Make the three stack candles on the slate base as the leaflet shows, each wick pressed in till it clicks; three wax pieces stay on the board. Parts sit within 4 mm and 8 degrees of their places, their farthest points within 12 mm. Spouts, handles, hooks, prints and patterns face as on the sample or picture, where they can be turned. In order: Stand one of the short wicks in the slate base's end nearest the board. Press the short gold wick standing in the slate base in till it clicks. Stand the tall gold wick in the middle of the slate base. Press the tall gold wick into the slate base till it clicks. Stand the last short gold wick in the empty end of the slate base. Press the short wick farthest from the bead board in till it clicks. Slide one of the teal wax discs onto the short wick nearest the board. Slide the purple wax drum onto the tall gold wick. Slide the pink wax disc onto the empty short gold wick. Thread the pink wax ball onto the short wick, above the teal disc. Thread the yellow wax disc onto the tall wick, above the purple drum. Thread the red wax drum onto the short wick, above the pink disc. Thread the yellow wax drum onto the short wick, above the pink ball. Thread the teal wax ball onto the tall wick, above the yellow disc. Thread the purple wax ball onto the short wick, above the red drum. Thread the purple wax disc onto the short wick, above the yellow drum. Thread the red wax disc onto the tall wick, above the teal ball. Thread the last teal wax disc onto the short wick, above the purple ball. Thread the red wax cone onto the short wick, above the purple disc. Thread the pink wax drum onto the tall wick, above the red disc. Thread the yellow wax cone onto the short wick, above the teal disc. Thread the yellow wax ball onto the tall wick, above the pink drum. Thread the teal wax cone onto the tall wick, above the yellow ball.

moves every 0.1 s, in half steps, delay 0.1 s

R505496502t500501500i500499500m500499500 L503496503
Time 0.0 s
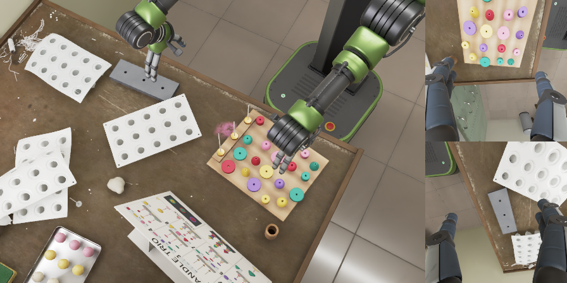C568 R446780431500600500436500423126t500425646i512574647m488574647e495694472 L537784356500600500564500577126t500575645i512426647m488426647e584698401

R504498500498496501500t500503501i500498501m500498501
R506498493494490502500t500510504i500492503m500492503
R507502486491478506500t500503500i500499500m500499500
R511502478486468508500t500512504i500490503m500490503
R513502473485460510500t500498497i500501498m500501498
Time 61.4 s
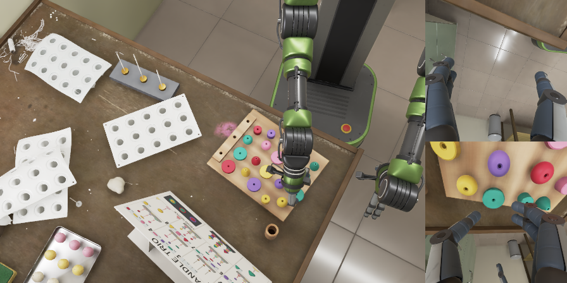C568 R544824338523597497536495593050t500466646i512533646m488533647e543751441 L599817333500600500529500596126t500575645i512426647m488426647e625731392

hold
R502512499
R506526498
R506538498
R506542498498500501500
R504542499
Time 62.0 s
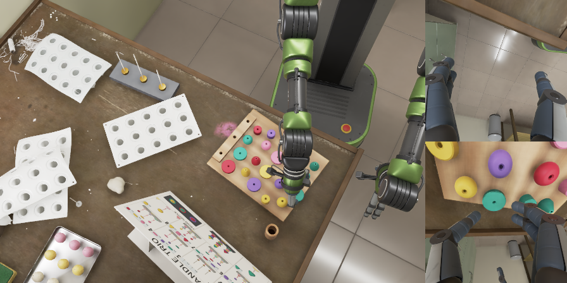C568 R544828337523597497536494593050t500466646i512533646m488533647e543750438 L599817333500600500529500596126t500575645i512426647m488426647e625731392

R503538501
R501526502
hold
hold
Rt500504500i500496500m500496500
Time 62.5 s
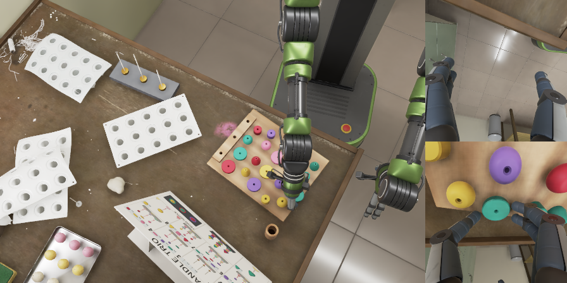C568 R545834336523597496536495593050t500466645i512533646m488533647e543748436 L599817333500600500529500596126t500575645i512426647m488426647e625731392

Rt500505500i500495500m500495500
Rm500495500
Rt500505500i500495500m500495500
Rt500501500i500499500m500499500
Rt500503499i500498499m500498499
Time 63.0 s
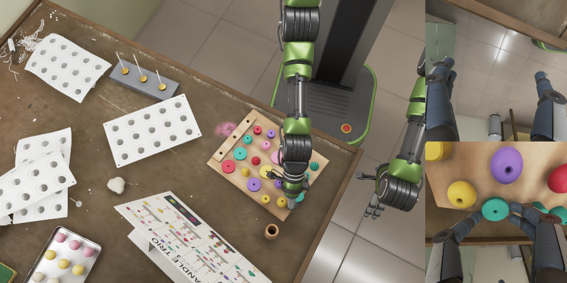C568 R544834336523597496536496593041t500470646i512529647m488528647e543748436 L599817333500600500529500596126t500575645i512426647m488426647e625731392

R500498506t500503499
R500482504t500504500i500497500m500498500
R497462508500502500500t500503500i500497500
R474448526500510500500
R447446551500518500500t500503499i500495499m500499500
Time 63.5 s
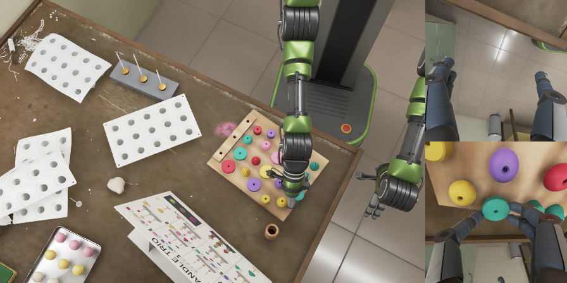C568 R544830337523597496537496593039t500471645i512529647m488525646e543750440 L599817333500600500529500596126t500575645i512426647m488426647e625731392

R421452577500524500500
R407456591500528500500
R399462597500530500500
R396464600502532499500
R396466600502532499500
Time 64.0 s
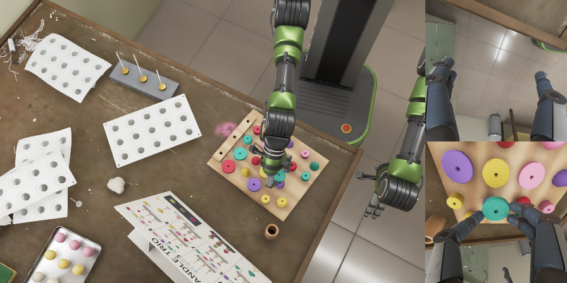C568 R526822354522597491554496584038t500472645i512529647m488525646e540760458 L599817333500600500529500596126t500575645i512426647m488426647e625731392

R396466600502532499500
R396468600500530500500
R396468600501530502500
R396468600501530502500
R398466599501532502500
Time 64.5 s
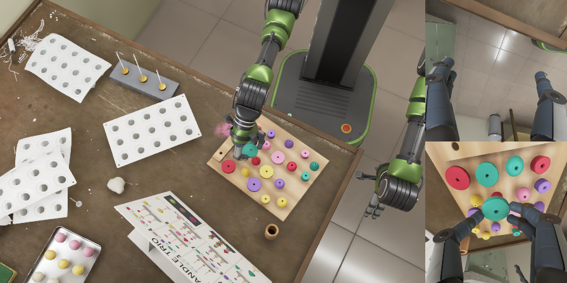C568 R504816373520597487571495571038t500472645i512529647m488525646e539764473 L599817333500600500529500596126t500575645i512426647m488426647e625731392

R398466599501532502500
R398466599502532499500
R398468599502530499500
R395466598500530500500
R398468599501530502500
